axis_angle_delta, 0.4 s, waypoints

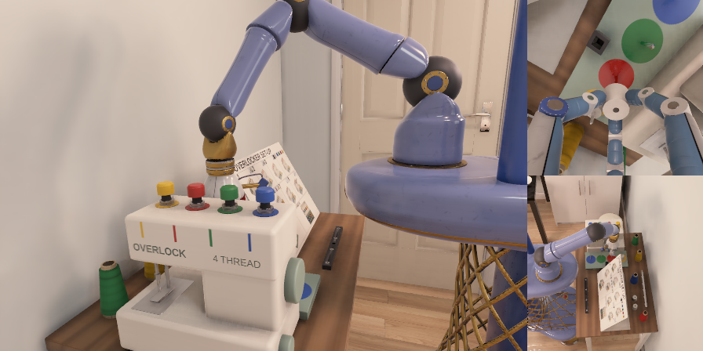R 469 205 121, 0 -1 -100, -8 100 -1, 27, tips 0 -21 146, 19 11 146, -18 11 146. Base. Camera 161 794 414, 33 -92 -23, -94 -33 -4

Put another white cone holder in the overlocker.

position: -0.2 0.1 -0.4; rotation: -0.48 0.88 0.00 1.1; gripper: 1.2; thumb: 0.0 1.0 -0.4; index: -1.3 -0.8 -0.6; middle: 1.2 -0.6 -0.5
